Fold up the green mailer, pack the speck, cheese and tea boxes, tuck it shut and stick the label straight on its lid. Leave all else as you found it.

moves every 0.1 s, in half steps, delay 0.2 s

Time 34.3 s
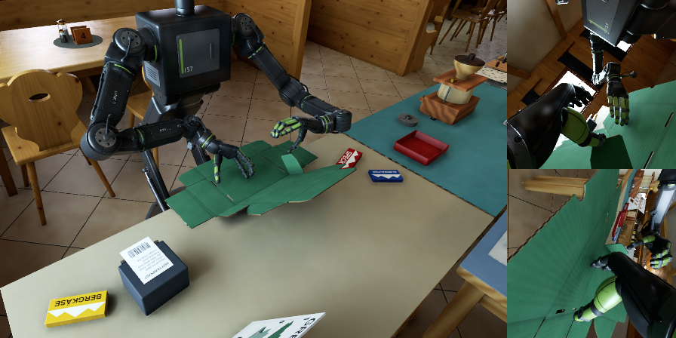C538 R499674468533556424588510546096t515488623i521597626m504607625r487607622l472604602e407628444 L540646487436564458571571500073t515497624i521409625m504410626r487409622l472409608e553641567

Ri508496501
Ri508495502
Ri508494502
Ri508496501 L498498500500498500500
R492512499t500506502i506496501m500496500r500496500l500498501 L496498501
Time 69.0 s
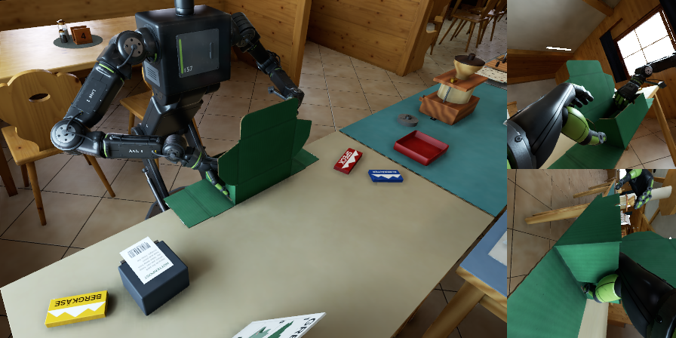C538 R495675451547574452577493564000t516539624i520551625m504549625r487548621l473549609e381634456 L533654520459555427497579561071t515496625i521411626m504410625r487410622l473409608e529635635

L503558562467488494500e396548470
L509564550469486493500e423546454
L516572537469484491500e445550433
L520582526471482493500e469552423
L520590516474480496500e488550417
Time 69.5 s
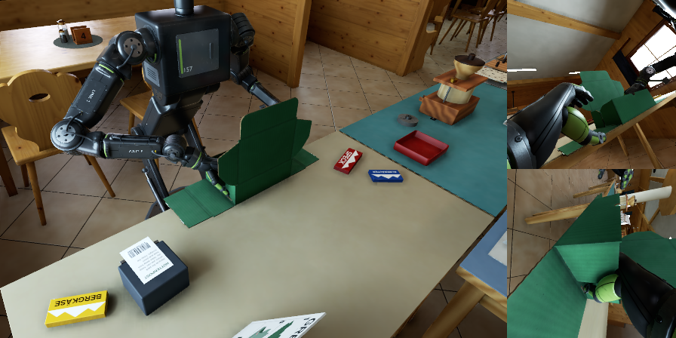C538 R495675451547574452577493564000t516539624i520551625m504549625r487548621l473549609e381634456 L536669537475532409497594534071t515496625i521411626m504410625r487410622l473409608e498649631

L521594508476478496500
L520590500480476497500
L521582494484478499500
L526562478488486500500
L531540461492492499500
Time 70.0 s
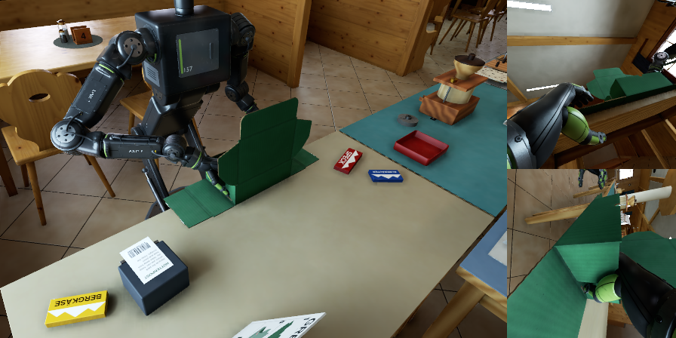C538 R495675451547574452577492564000t516539624i520551625m504549625r487548621l473549609e381634456 L543692542498511401496599511071t515496625i521411626m504410625r487410622l473409608e495661610

L531516451
L527502450500500500500
L516498466
hold
L500500498
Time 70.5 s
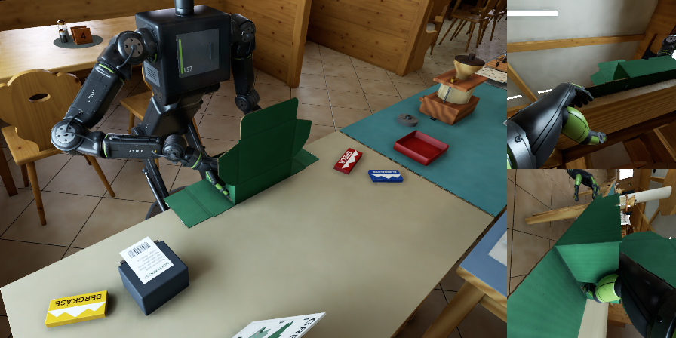C538 R495675451547574452577492564000t516539624i520551625m504549625r487548621l473549609e381634456 L551699532504505400496600505071t515496625i521411626m504410625r487410622l473409608e508664594

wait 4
L500500500
hold
hold
hold
L510464504507512497500
L515428509513526494500
